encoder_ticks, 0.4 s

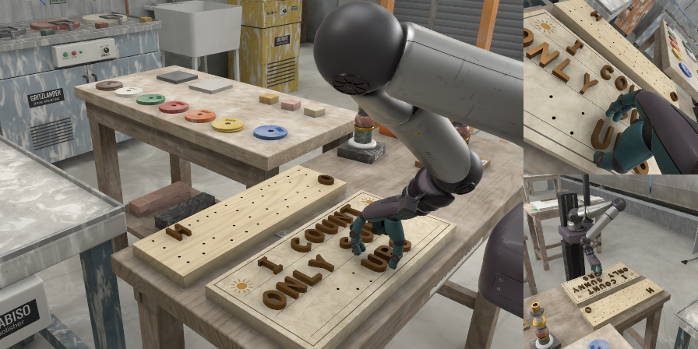R joints -46 72 -49 139 153 64 -122, 388 -1 56, 0 0 -100, 100 8 0, 55, tips 15 11 125, 23 81 126, 6 81 125, -10 41 59, -22 41 54. Torso joints 767. Base. Camera -52 713 601, 66 -62 -43, -68 -73 1
1522,2872,1495,3627,3788,2774,660,55,15,11,125,23,81,126,6,81,125,-10,41,59,-22,41,54,767,0,0,2048

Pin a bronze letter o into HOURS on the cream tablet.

1573,2850,1445,3573,3694,2752,688,54,15,12,125,23,82,126,6,82,125,-10,40,66,-22,40,58,767,0,0,2048
